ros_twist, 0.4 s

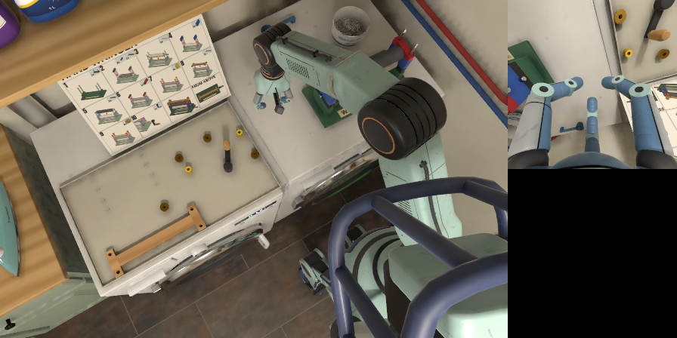R 529 58 157, 0 0 -100, 76 65 0, 34, tips 0 -24 146, 21 12 146, -22 12 147. Base. Camera 125 349 1125, 25 -15 -96, -51 -86 0

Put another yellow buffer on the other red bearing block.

twist: {linear: {x: 0.014, y: 0.172, z: -0.127}, angular: {x: -0.01, y: 0.01, z: -0.60}}
gripper: {position: 0.033}
thumb: {thumb_x: 0.000, thumb_y: 0.000, thumb_z: 0.000}
index: {index_x: 0.000, index_y: 0.000, index_z: 0.000}
middle: {middle_x: 0.000, middle_y: 0.000, middle_z: 0.000}
cmd_vel: {linear: {x: 0.000, y: 0.000}, angular: {z: 0.000}}
